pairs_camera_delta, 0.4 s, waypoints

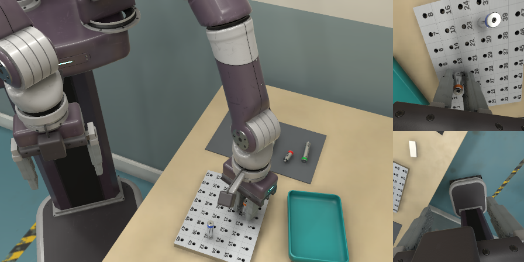R -217 67 672, 1 72 70, -96 21 -20, 94. L 100 157 824, 1 71 70, -72 -48 50, 22. Camera 722, -1 -72 -70

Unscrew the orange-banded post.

R: position x=+0 y=+0 z=+0 rotation rx=+0.0 ry=+0.1 rz=+0.0 | L: position x=+0 y=+0 z=+0 rotation rx=+0.6 ry=+37.5 rz=+37.0
